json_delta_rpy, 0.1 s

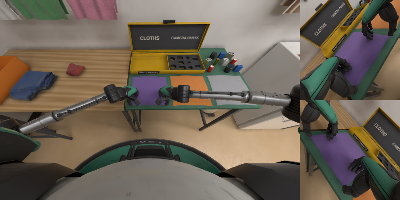R 403 -85 26, -2 -1 -100, 93 38 -3, 50, tips 15 14 124, 21 79 125, 4 79 125, -13 80 121, -28 82 109. L 403 103 27, -2 2 -100, -92 38 2, 50, tips 15 -14 124, 21 -79 126, 4 -79 125, -12 -80 122, -28 -82 109. Base. Head 0 57. Camera 90 0 567, 50 0 -87, 0 -100 0

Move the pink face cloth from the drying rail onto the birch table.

{}
